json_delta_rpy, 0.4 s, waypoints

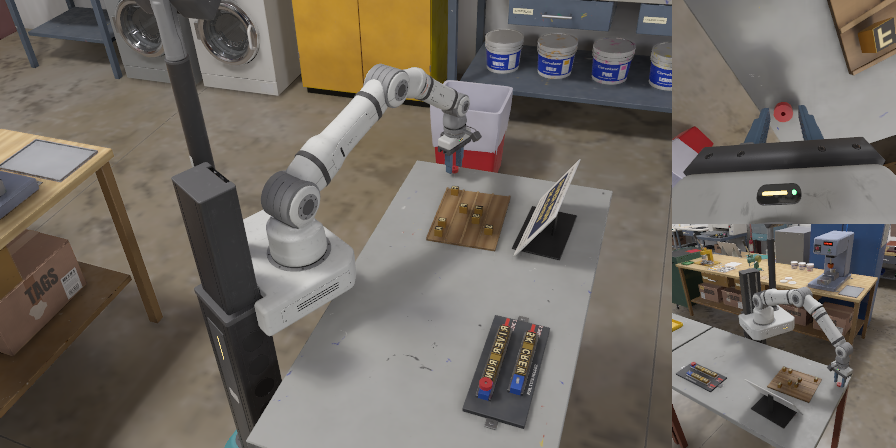R 743 128 25, 0 0 -100, -99 -12 0, 40. Base. Camera -589 -1168 1244, 44 66 -61, 79 -60 -9

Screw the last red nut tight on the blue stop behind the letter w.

{"arm": {"position": {"x": 0.2, "y": 0.0, "z": -5.4}, "rotation": {"roll": 0.0, "pitch": -0.1, "yaw": 0.0}}}
